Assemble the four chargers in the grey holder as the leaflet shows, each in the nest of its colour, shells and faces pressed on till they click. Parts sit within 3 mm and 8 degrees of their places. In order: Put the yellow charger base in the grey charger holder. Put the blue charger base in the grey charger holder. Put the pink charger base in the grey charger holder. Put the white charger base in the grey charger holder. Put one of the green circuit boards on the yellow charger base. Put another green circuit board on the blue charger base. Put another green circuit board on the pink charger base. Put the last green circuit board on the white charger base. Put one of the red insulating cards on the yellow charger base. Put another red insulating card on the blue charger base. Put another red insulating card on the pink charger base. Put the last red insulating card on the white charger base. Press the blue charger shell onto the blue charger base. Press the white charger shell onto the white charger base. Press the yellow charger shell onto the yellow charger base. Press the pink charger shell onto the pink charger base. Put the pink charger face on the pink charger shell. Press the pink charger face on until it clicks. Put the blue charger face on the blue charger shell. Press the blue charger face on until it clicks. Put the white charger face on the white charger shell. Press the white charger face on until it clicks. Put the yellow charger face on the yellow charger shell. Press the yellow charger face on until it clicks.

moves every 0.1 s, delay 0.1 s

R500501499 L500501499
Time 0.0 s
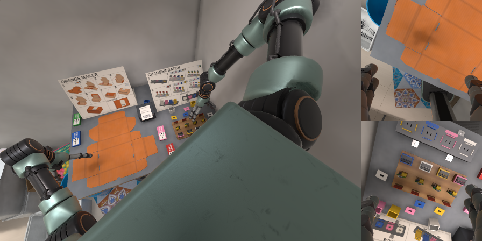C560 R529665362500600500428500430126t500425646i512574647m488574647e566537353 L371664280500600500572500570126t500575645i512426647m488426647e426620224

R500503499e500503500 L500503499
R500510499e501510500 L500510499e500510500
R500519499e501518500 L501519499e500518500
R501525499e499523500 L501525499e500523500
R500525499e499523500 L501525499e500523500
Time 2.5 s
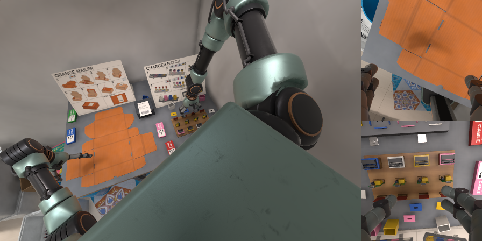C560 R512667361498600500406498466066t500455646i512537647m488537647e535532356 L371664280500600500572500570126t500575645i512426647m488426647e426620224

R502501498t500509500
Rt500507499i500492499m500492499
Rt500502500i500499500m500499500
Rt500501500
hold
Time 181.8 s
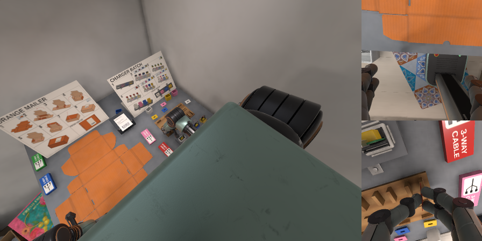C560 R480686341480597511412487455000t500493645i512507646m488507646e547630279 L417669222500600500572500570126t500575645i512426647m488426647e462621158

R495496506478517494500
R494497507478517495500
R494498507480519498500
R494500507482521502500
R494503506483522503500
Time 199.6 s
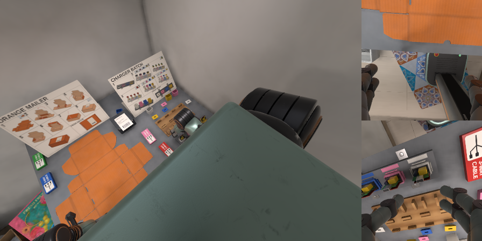C560 R500678335495598520412505454054t500464646i512535647m488535647e561627269 L417670222500600500572500570126t500575645i512426647m488426647e462621158

B505488548
B506485559
B508483566
B509482573
B509481578
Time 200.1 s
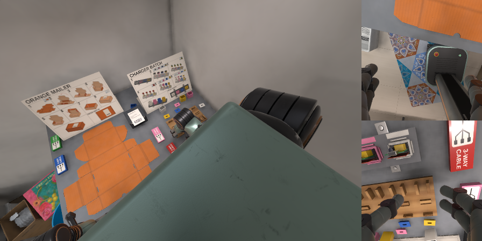C560 R500678335495598520412505454054t500464646i512535647m488535647e560627269 L417670222500600500572500570126t500575645i512426647m488426647e462621158

B509480582
B510480583
B509481579
B509481576
B508482571
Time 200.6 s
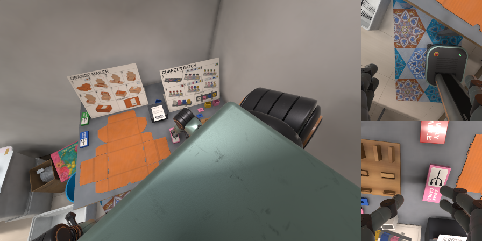C560 R500678334495598520412505454054t500464646i512535647m488535647e560627269 L417669222500600500572500570126t500575645i512426647m488426647e462621158

B507484563
B506487554
B505489544
B503493530
B502495519
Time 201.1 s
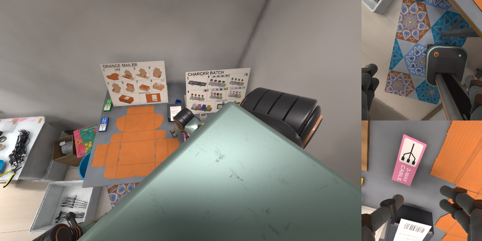C560 R500678334495598520411505454054t500464646i512535647m488535647e560627269 L417669222500600500572500570126t500575645i512426647m488426647e462621158

hold
hold
hold
hold
hold
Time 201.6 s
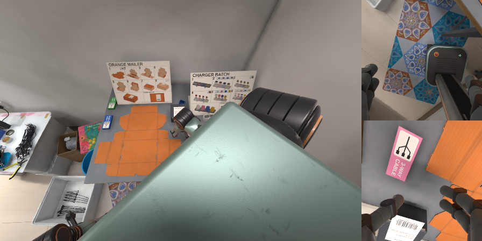C560 R499678334495598520411505454054t500464646i512535647m488535647e560627269 L416669222500600500572500570126t500575645i512426647m488426647e461621158

hold
R499501512500504500500
R499501525500509500500
R499501538500515500500
R499501546500518500500
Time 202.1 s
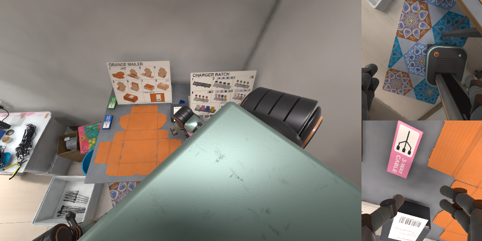C560 R499678339496598521409505459054t500464646i512535647m488535647e560627275 L416669222500600500572500570126t500575645i512426647m488426647e461621158

R499501551500520500500
R499501551500520499500
R499501553500520499500
R499500551500520500500
R500500553501520500500
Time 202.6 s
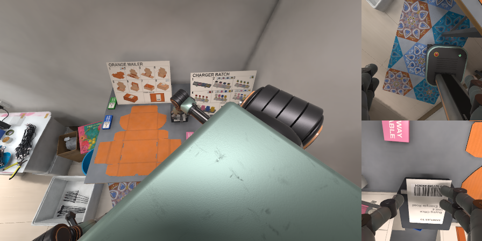C560 R500678364504598520400505492054t500464646i512535647m488535647e555626298 L416669222500600500572500570126t500575645i512426647m488426647e461621158

R500501552501520500500
R499501551500520500500
R499501551500520500500
R499505549501518500500
R500511545501516500500
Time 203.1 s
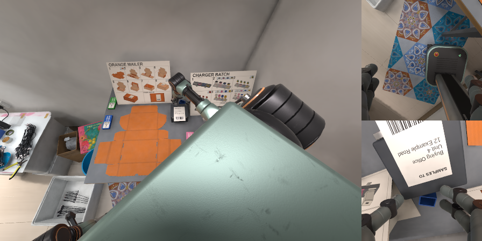C560 R500678394511598517405505531054t500464646i512535647m488535647e539618322 L416669222500600500572500570126t500575645i512426647m488426647e461621158

R500518529501510500500
R499522514
R499517502
hold
hold
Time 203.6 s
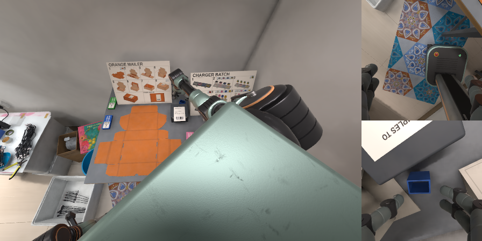C560 R500686404513598516410505542054t500464646i512535647m488535647e531613327 L416669222500600500572500570126t500575645i512426647m488426647e462621158

hold
hold
hold
R498501500
hold
hold
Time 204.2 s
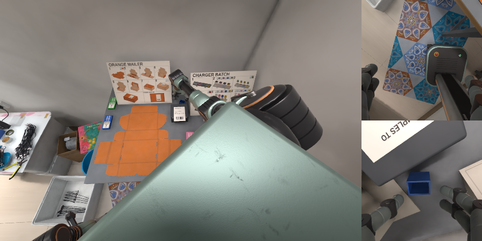C560 R500686404513598517409505542054t500464646i512535647m488535647e531613327 L416669222500600500572500570126t500575645i512426647m488426647e461621158

hold
R500510498499501500500
R501518497498502499500
R501523497
R500521499
